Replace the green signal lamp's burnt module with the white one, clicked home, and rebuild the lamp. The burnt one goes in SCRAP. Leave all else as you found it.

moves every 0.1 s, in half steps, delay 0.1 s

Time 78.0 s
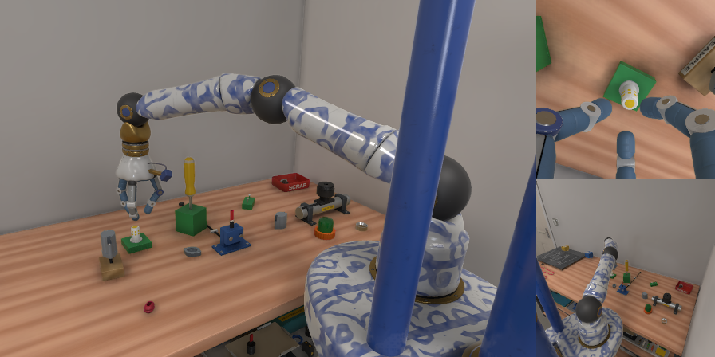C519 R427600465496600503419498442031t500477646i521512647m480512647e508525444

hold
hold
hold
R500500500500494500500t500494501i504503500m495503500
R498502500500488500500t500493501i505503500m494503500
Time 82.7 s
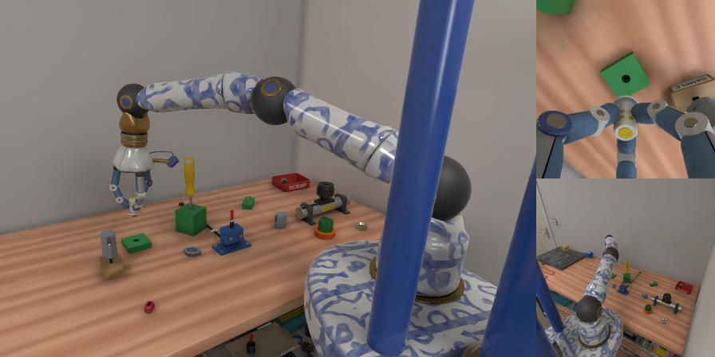C519 R425592465493600500461497408013t500485645i512507645m487508646e508524445

R517392509502506504500
R523394513504508506500
R531398520508510508500
R544410532511514513500m534478468e571426518
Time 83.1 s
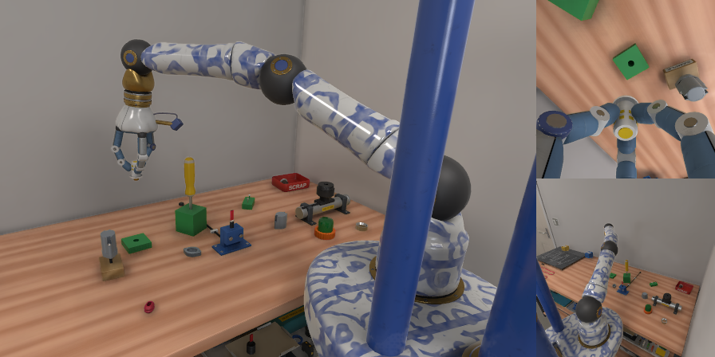C519 R428569467489599503457498410013t500485645i512507645m487508646e513513443

R556430539513518517500
R569458548513522521500
R575482550513524523500
R579496554513526523500
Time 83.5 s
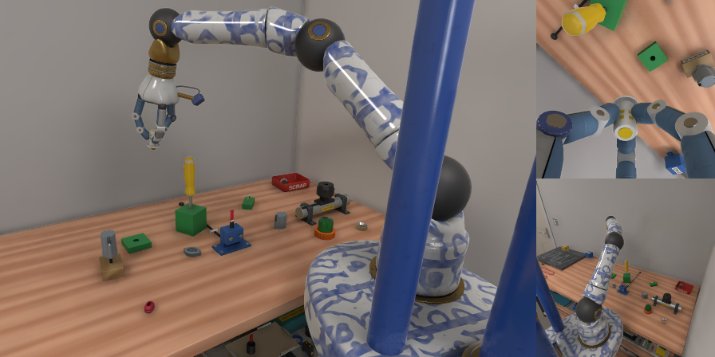C519 R439554476478597514446500416013t500485645i512507645m487508646e531496446

R583502554513526523500
R587502554511526523500
R591502557509528522500
R593500557507530520500
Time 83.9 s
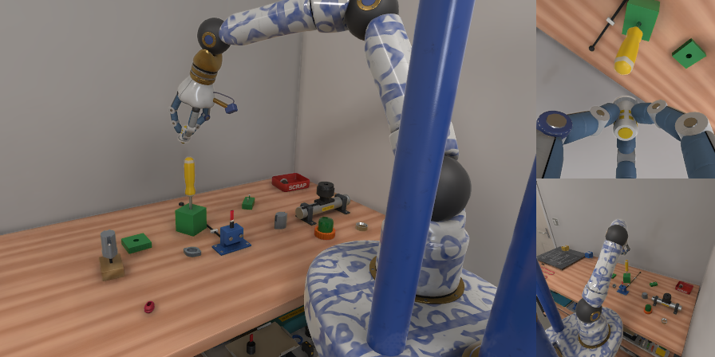C519 R456553488466589529431497428013t500485645i512507645m487508646e553481442

R593502555507532518500
R597504553505532514500
R597504551501532512500
R599510549497532510500
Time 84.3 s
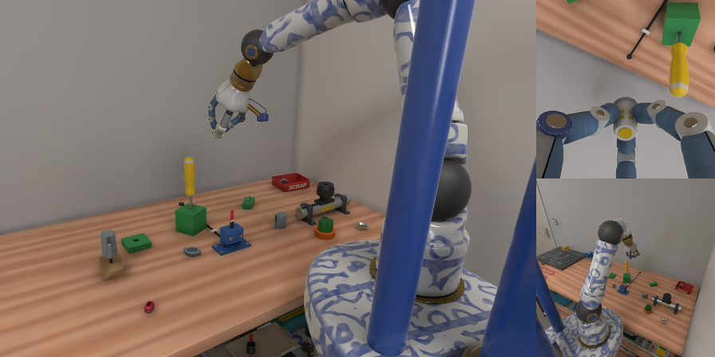C519 R476553500462582542417490445013t500485645i512507645m487508646e564474432

R600514545492532506500
R598518541490532503500
R598524539488532501500
R598526535484532499500
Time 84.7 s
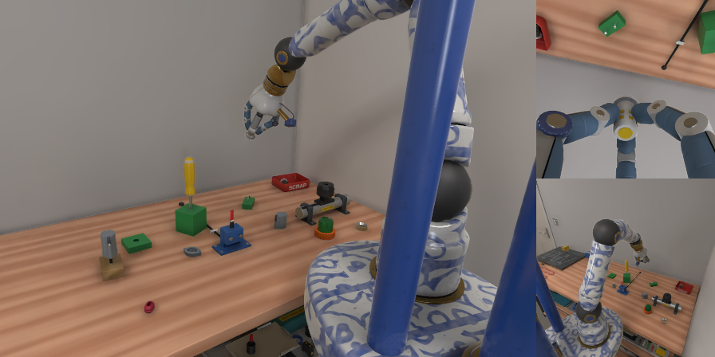C519 R498556510468582547407482467013t500485645i512507645m487508646e570472427

R596526533478532497500
R590526531476530495500e526512531
R584524528474528495500
R577522524474528493500
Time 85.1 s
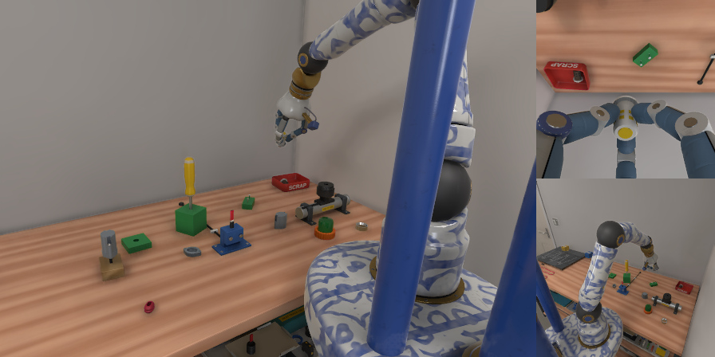C519 R518562517479589540402481492013t500485645i512507645m487508646e575473431

R573522522472526493500
R569522520470524492500
R567522520470524492500
R563530521472524491500
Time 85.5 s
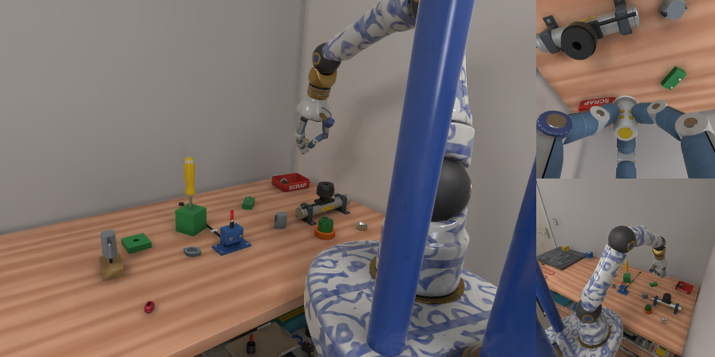C519 R534567521489597523402486514013t500485645i512507645m487508646e579477440

R559540519474522491500i465481470m534477468
R551552515478518491500
R541560512481516491500
R522554507
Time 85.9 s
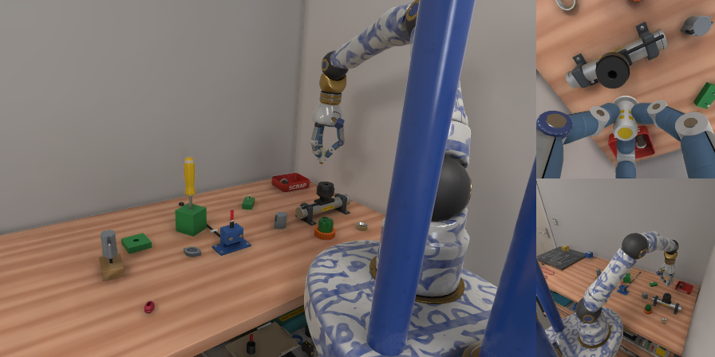C519 R547575524497600505405496532013t500485645i512508645m487508646e581485451

R508542504496504498500
R502522500
hold
hold
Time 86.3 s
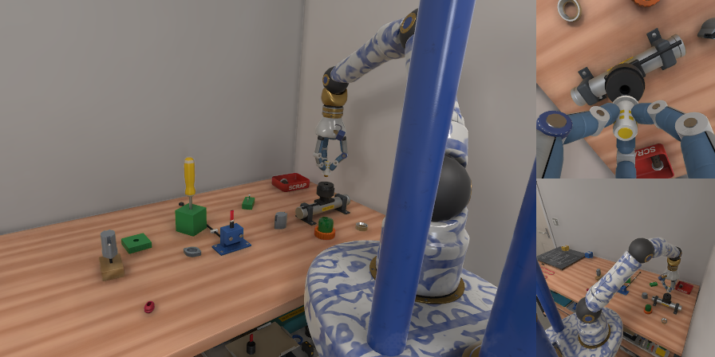C519 R550584525500600500407500536013t500485645i512508645m487508646e581490456

hold
R500500498502500500500
R502504496504500500500
R502506496504500500500
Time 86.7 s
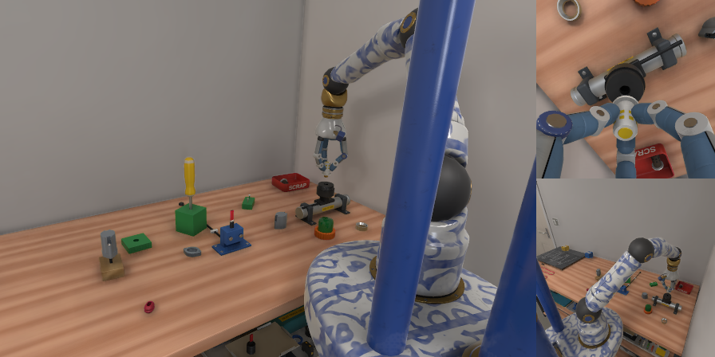C519 R550585524500600501407500536013t500485645i512508645m487508646e581489456

R502506496504500500500
R500506496504500500500
R500506496504500500500
R502508494504500500500
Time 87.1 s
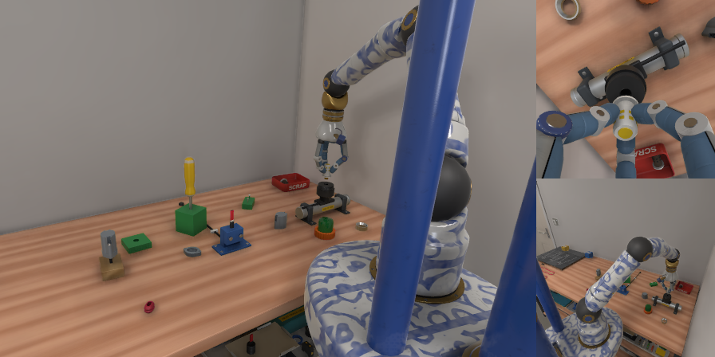C519 R551586524500600504407499536013t500485645i512508645m487508646e581488454

R502508496
R502508496504500500500
R500510496
R500510496
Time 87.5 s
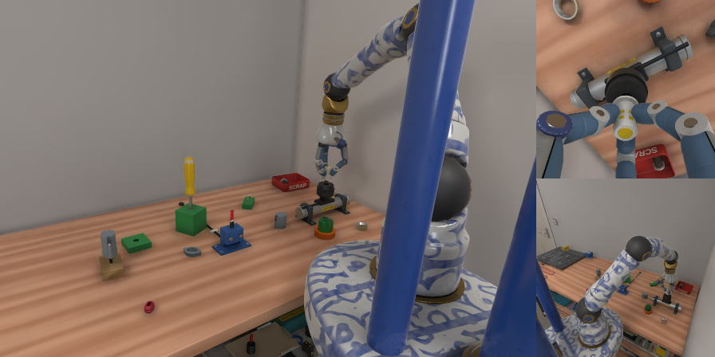C519 R551588523500600507407498536013t500485645i512508645m487508646e581487453

R500510498502500502500
R500510500
R500510500
R500512500
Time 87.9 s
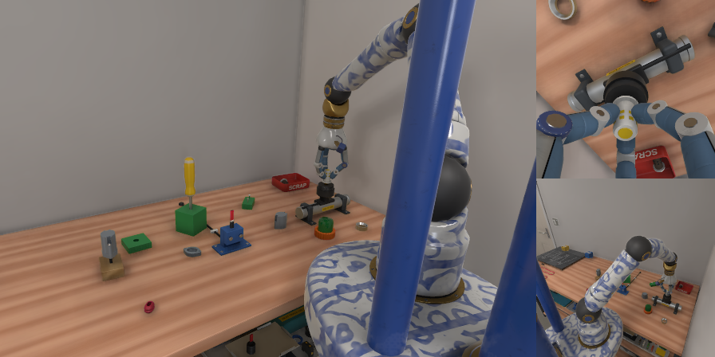C519 R551590523500600508407497536013t500485645i512508645m487508646e581487453

R500514500
R500516500
R500518500
R500520500
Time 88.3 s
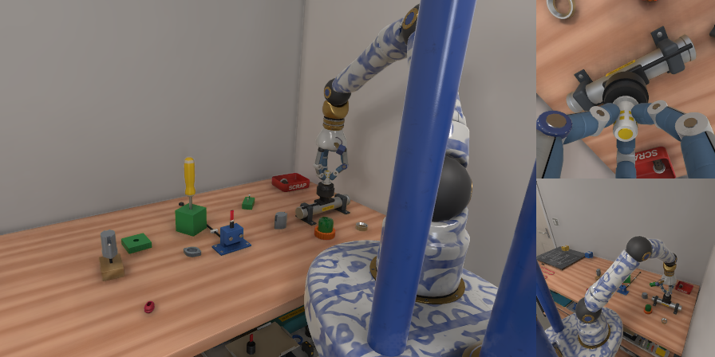C519 R551591523499600508407497536013t500486645i512508645m487508646e581488454

hold
Ri466480469m535479469
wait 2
R500506498
R500502498
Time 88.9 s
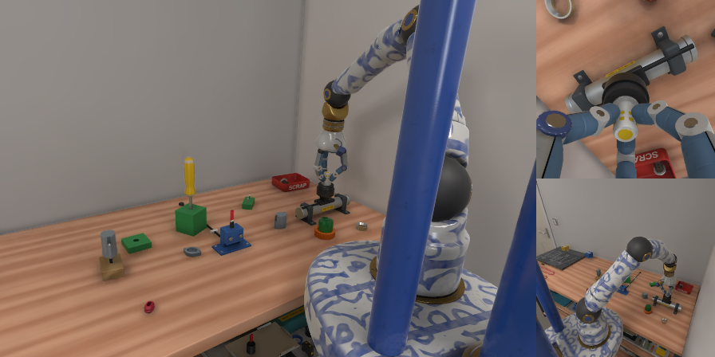C519 R551592523500600508407497536013t500486645i512508645m487508646e581488454

R500498498
R500496498
hold
R502496498
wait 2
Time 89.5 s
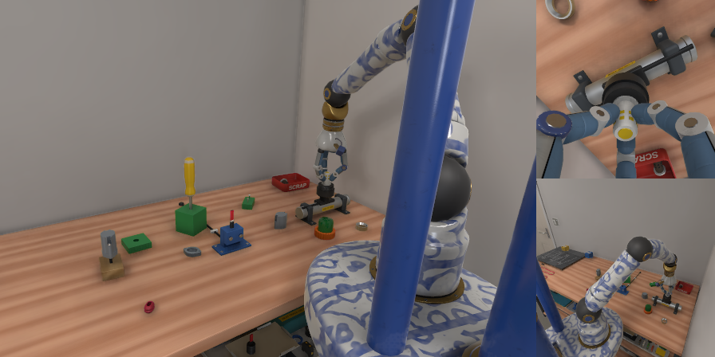C519 R551592523500600508407497536013t500486645i512508645m487508646e581488454

R500500498
R500504498e506504504
R500508498
R500510498
hold
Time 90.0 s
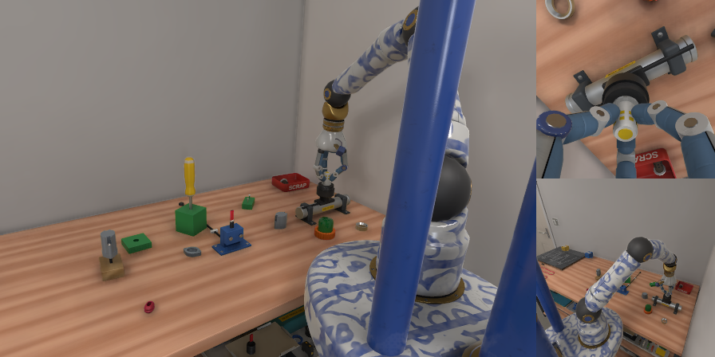C519 R551592523500600508407497536013t500486645i512508645m487508646e582488454

R500510498
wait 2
R500508498498498498500t500515492i481489488m520488487
R500506498498496498500t500499500i499500500m501500500
R500504498i501500500m499500500
R502504498500498500500t500499500i501500500m500501500
